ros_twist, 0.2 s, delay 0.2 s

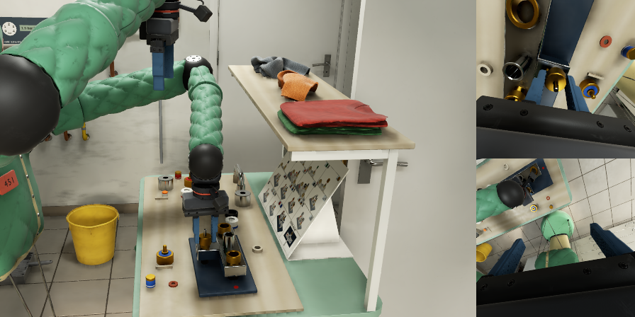R 538 -98 1376, 0 0 -100, 0 -100 0, 110. L 614 40 936, 0 0 -100, -96 -27 0, 33. Camera 712 -1147 1593, -2 94 -35, 100 3 3

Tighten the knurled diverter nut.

right_twist: {linear: {x: 0.000, y: 0.000, z: 0.000}, angular: {x: 0.00, y: 0.00, z: 0.00}}
right_gripper: {position: 0.110}
left_twist: {linear: {x: 0.000, y: 0.000, z: 0.000}, angular: {x: 0.00, y: 0.00, z: -0.43}}
left_gripper: {position: 0.024}
